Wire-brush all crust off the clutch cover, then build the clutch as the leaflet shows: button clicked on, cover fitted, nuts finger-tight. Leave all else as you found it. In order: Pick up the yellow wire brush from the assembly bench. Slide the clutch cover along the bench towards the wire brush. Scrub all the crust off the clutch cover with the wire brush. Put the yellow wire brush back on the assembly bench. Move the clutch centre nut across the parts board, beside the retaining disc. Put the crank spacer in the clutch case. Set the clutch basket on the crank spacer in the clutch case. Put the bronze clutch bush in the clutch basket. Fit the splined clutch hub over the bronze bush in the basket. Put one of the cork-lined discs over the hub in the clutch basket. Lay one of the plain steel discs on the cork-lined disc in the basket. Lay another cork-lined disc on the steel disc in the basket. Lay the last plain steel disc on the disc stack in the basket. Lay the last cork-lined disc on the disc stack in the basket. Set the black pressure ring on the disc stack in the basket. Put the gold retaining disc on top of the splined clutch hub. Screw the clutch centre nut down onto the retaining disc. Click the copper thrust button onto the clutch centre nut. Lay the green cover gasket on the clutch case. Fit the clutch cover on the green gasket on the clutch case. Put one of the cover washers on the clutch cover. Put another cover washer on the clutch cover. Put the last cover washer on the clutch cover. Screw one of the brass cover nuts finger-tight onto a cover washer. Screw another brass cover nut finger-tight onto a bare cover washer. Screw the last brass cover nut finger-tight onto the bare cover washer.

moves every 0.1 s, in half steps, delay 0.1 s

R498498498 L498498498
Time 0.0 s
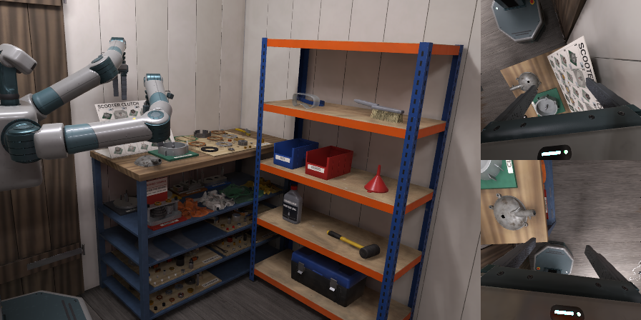C515 R409608698500600500554500416128e426572621 L347572788500600500446500584128e352530706

R498496500502498498500
R500494500506494496500e504492486
R502488502514486490500e509474468
R504482504525476485500e514456446
R502474506531468479500e516462436
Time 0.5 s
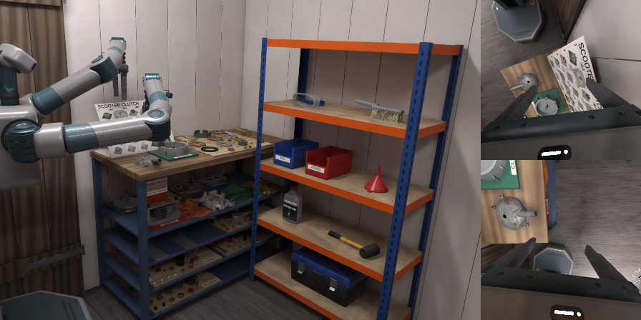C515 R409607698502600504557502418128e426570618 L347572788500600500446500584128e352530707

R504470508535466475500e516478438
R504470510537464471500e518502441
R506468510535464469500
R504470510533466467500
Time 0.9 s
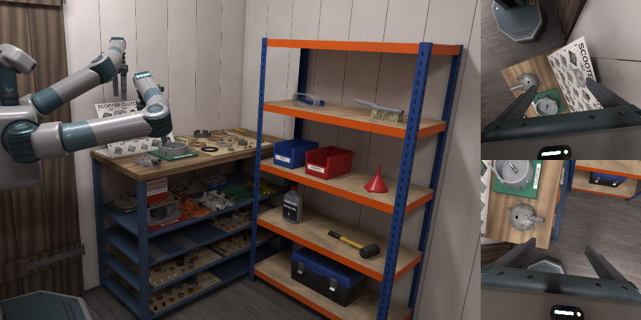C515 R410602700514596526574507433128e429565607 L347572787500600500446500584128e352530707

R502470508531468467500
R500474508525474473500
R500478504519482481500
R500488504510490488500
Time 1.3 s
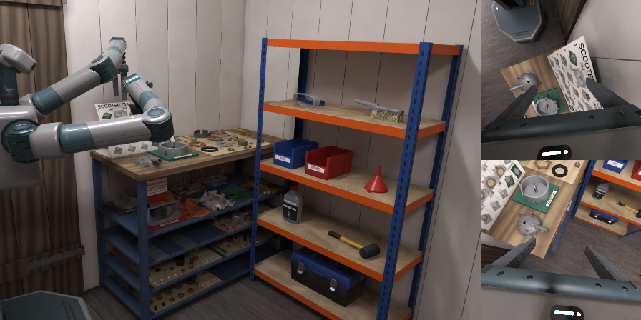C515 R411597701525584548587502450128e432567598 L347572787500600500446500584128e352530707

R500494502
hold
hold
R498498498
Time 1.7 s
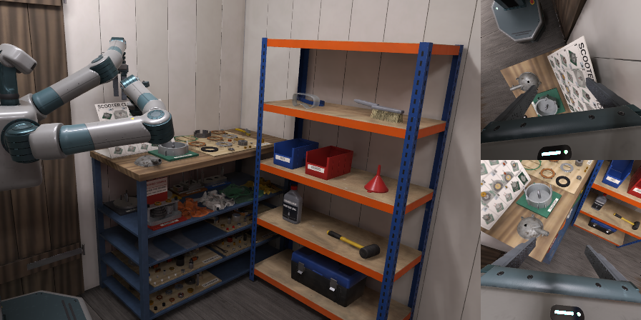C515 R411596702527581553589500454128e432567596 L347572787500600500446500584128e352530707

hold
hold
hold
R496498498
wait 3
R500512490500504504460
R503532480500508512460
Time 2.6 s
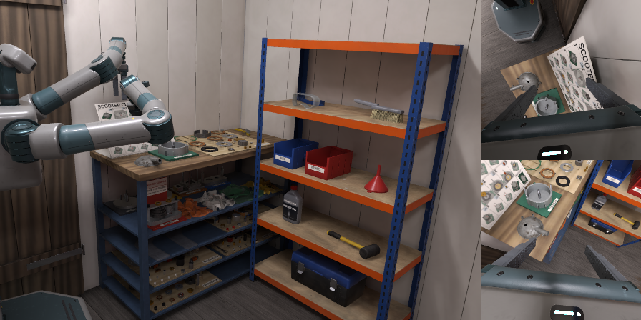C515 R411596702527581553589500454128e432567596 L347572787500600500446500584128e352530707

R507564460497514524460
R512592444497520536460
R512612434497526544460
R512620428497530546483
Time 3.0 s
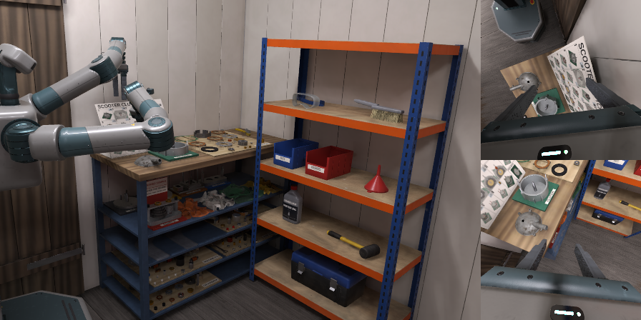C515 R413606696520584550584511447059e434575590 L347572788500600500446500584128e352530707

R510622426494530548500
R508622424493530546500
R501618418493532546500
R491614414491534544500
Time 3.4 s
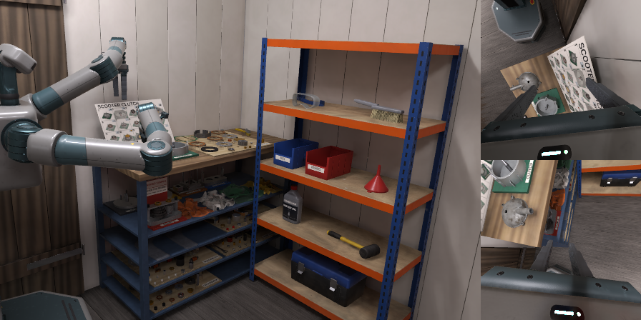C515 R415629683503589545566532432042e434591574 L347572787500600500446500584128e352530707

R485610407489534544500
R479608407489534542500
R479606405489536542500e467548403
R475604403487536542500e465538405
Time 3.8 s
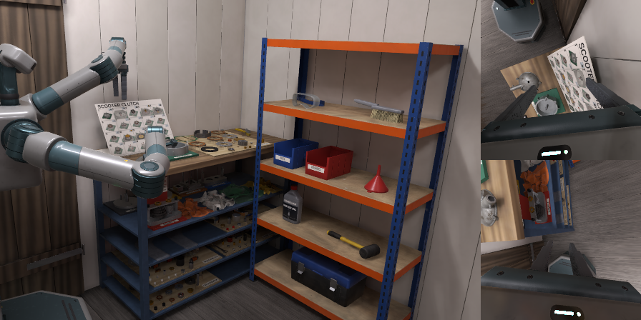C515 R414650667487591540540542418042e430604557 L347572787500600500446500584128e352530707

R471596399485538542500
R465590395483538539500
R460584391483538537500
R456580388481538535500
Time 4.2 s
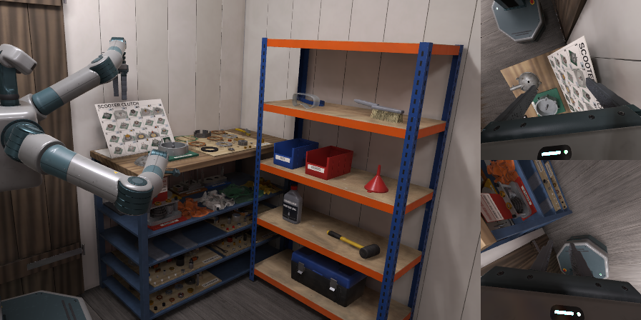C515 R409668648473589537508540409042e423610539 L347572787500600500446500584128e352530707

R452576386479540535500
R450574386479540535500
R448566384477540535500
R446558380475540533500
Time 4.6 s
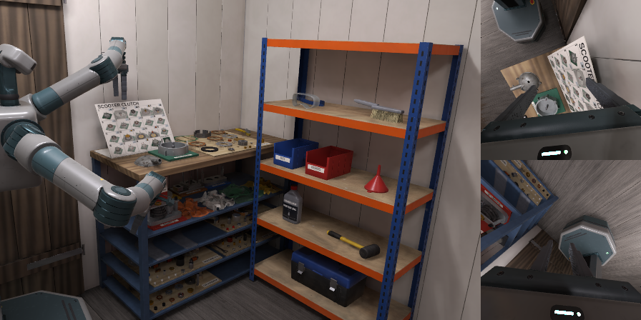C515 R401683627462586534476527407042e414611522 L347572787500600500446500584128e352530707

R442548378471540531500
R438542374469540531500
R438538374469542531500
R438534372469542529500
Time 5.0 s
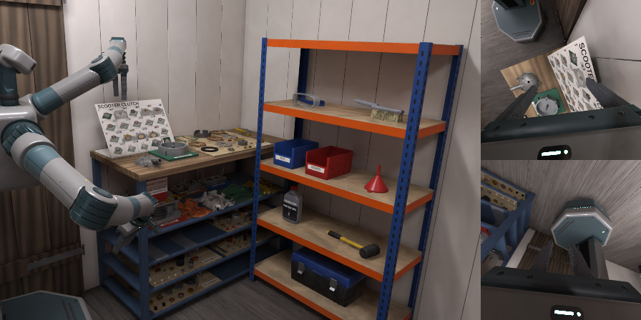C515 R391693605453583531450504414042e404606507 L347572787500600500446500584128e352530707

R438524372465542527500
R436512370463540527500
R434504370461540527500
R434498368459540525500
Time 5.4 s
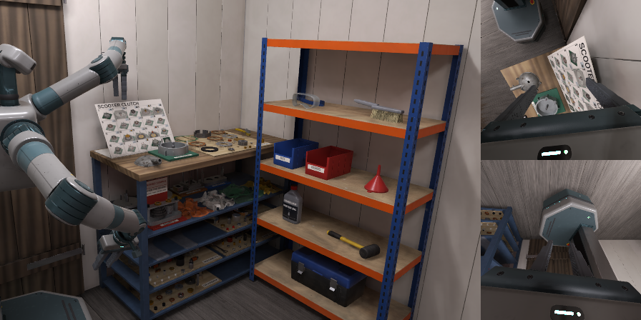C515 R380698581446580527430476432042e395596496 L347572787500600500446500584128e352530707

R436492370457540523500
R438484370455540523500
R442474374453538520500
R446464376449536518500e457430477
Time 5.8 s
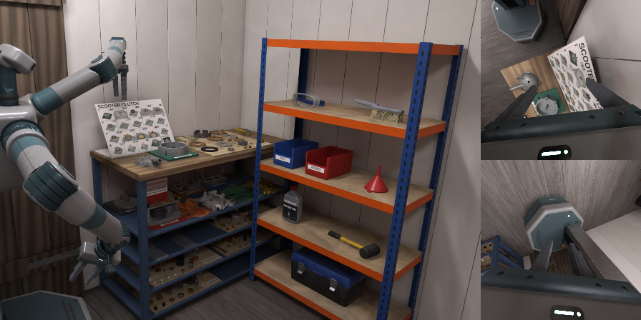C515 R369697557441578521422451462042e386583489 L347572787500600500446500584128e352530707

R450458380447534516500e457434481
R454454382447532516500e457436483
R458448387446530514500
R463442393446528512500
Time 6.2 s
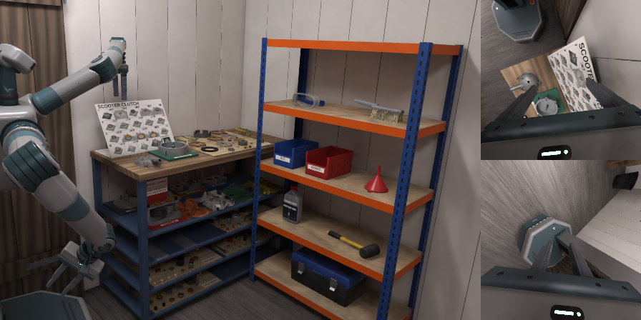C515 R360690535436576511423436498042e378570485 L347572787500600500446500584128e352530707

R469438401446526510500
R473440409448524510500
R480450431458518509500
R486466452470512505500
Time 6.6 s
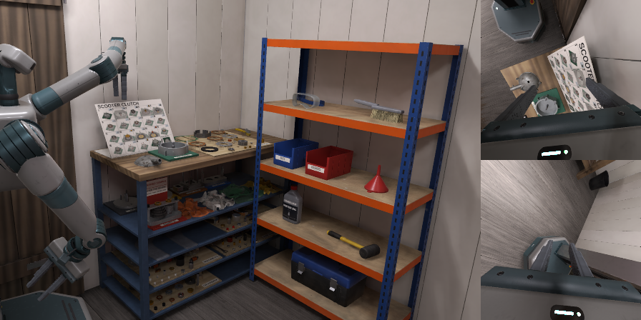C515 R355680516432573497430437533042e372558484 L347572787500600500446500584128e352530707

R493482476
R496492490
hold
hold
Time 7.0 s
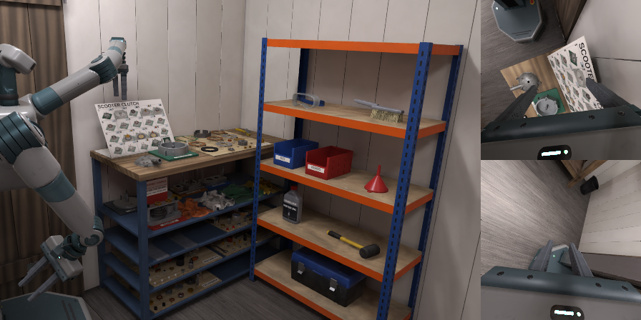C515 R353675510430571491434440545042e371554485 L347572787500600500446500584128e352530707

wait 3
R496498502 L494498502
hold
hold
R498498502
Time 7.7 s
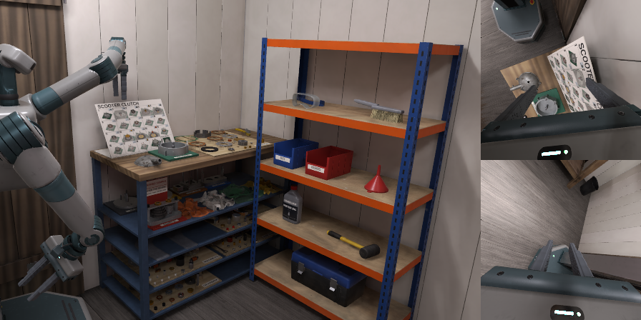C515 R353675510430571491434440545042e371554485 L347572787500600500446500584128e352530707

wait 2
R498494500 L496496500
R498484500e502490500 L496484500e502486500
R498468500e502474498 L496468500e502468500
R498452500e502458500 L496450502e502452500
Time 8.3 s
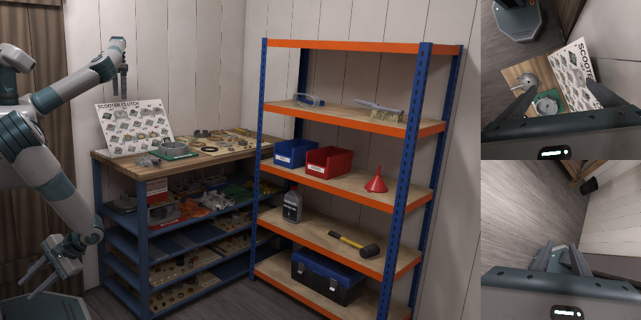C515 R353674510430571491434440545042e371553485 L347570787500600500446500584128e352529707

R498440500e500446500 L496440500e498446502
R498436502e498442502 L496436500e498446502
R498438502e498446500 L496440500e498448502
R496444500e500450500 L496446502e500450502
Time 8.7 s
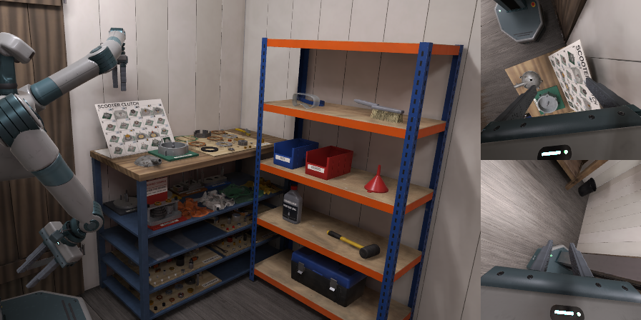C515 R353663510430571491434440545042e370544485 L346559787500600500446500584128e351520707

R498448500e502454500 L498450502e500450500
R498450500e504454500 L498452500e502452500
R498452500e506456500 L496452500e502452500
R498458500e508460500 L496458500e504456498
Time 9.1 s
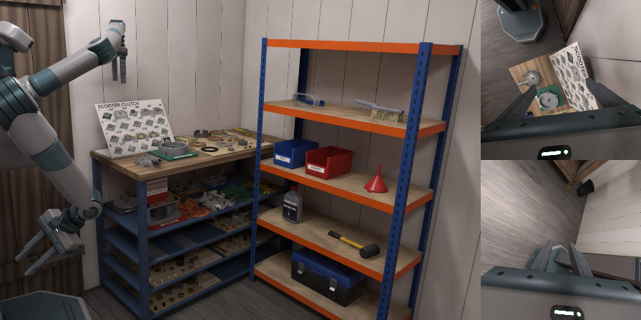C515 R353654510430571491434440545042e370534485 L347550787500600500446500584128e351510707

R496472500e508474500 L496472502e504468498
hold
hold
hold
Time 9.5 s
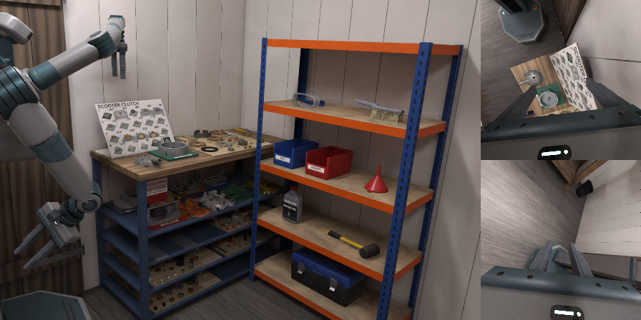C515 R353650510430571491434440545042e371528485 L346546787500600500446500584128e352504707

hold
hold
L496498500
B501499501
B504494502
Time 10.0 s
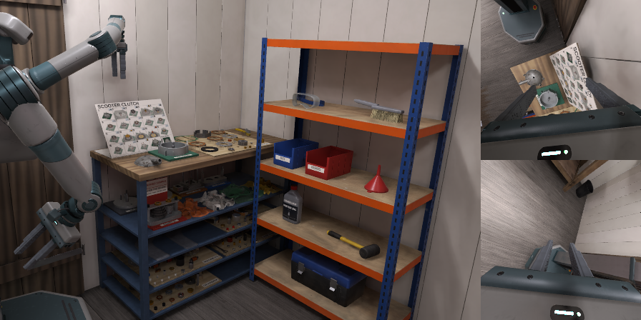C515 R353650510430571491434440545042e371528485 L346546787500600500446500584128e352504707

B507488504
B511481507
B516475510
B520468512
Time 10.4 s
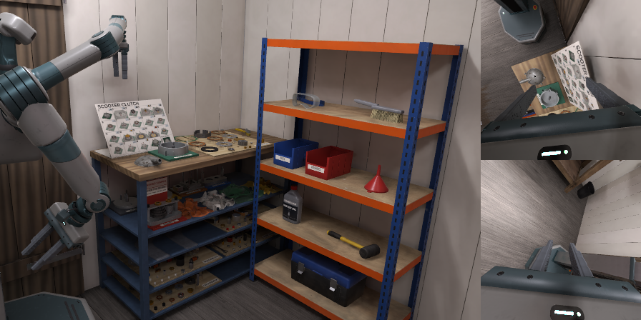C515 R361649508430571490433440544042e378528483 L350546785500600500445500583128e356504705

B523463514
R500498500 B526459516
B529455518
B531450520
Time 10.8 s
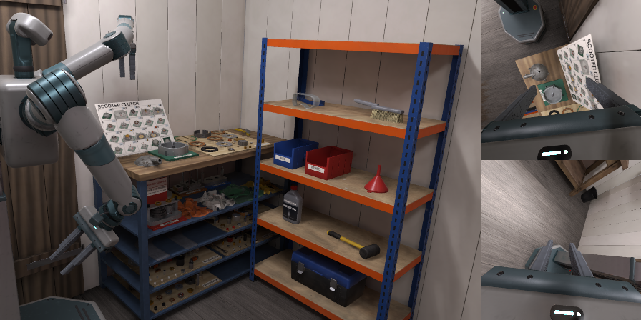C515 R384650504431571487431440541042e400528480 L361546780500600500441500581128e369504701

B533447521
B535444522
B537442523
B538440523
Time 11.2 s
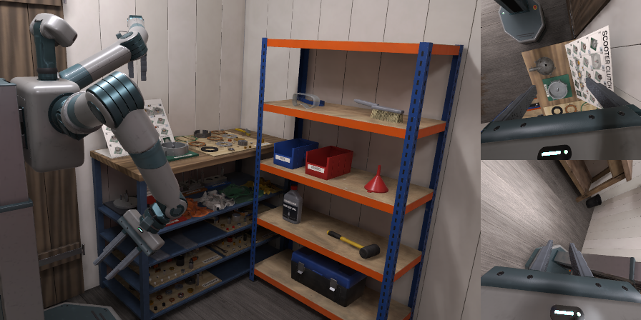C515 R417649499432571482429440536042e433528477 L375545773500600500436500577128e388504695

B538440523
B538440524
B538441524
B537442523
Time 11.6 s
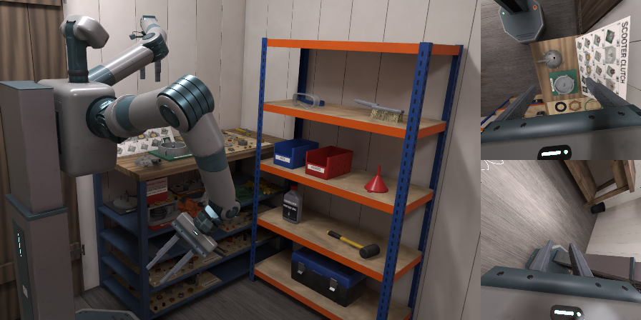C515 R454650497433571478426440531042e471528475 L393546767500600500430500572128e411504690

B535444522
B534447521
B532450519
R496498500498500500500 B529454517
